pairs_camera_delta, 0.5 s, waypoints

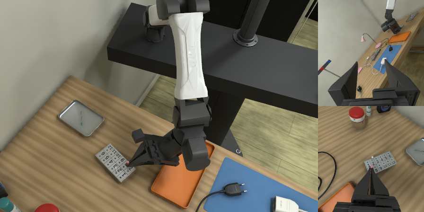R -73 150 821, -67 57 47, -29 -79 54, 1. L 536 24 762, -83 48 -28, -43 -24 87, 75. Camera 1624, 7 -56 -83

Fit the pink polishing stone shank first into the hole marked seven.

R: position x=-3 y=+3 z=+3 rotation rx=+1.5 ry=+0.8 rz=+0.1 grip=-1 | L: position x=+0 y=+0 z=+0
